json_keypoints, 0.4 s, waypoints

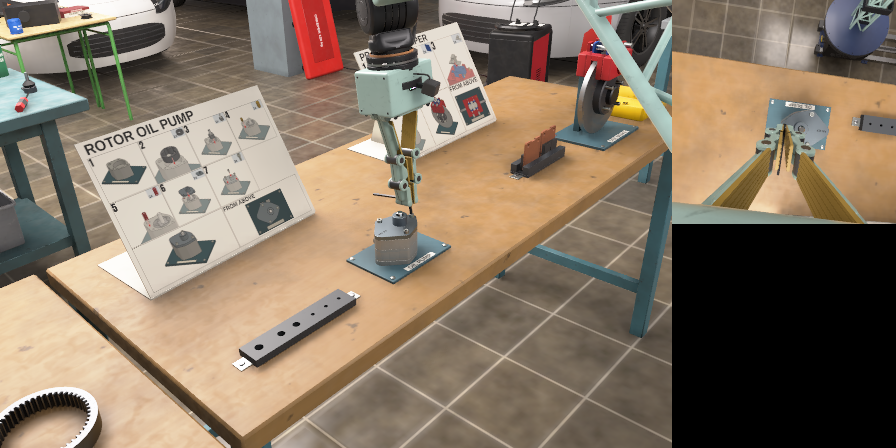R 792 -444 115, -11 0 -99, -3 100 0, 4. Base. Camera 60 378 644, 66 -58 -47, -68 -73 -6
{"arm": {"points": [805.5, -443.8, 234.4, 792.1, -456.2, 115.2, 791.5, -432.3, 115.2]}, "base": [0.0, 0.0, 0.000]}

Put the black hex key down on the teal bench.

{"arm": {"points": [798.2, -446.5, 234.9, 789.1, -455.6, 115.2, 791.1, -435.7, 115.2]}, "base": [0.0, 0.1, 0.000]}
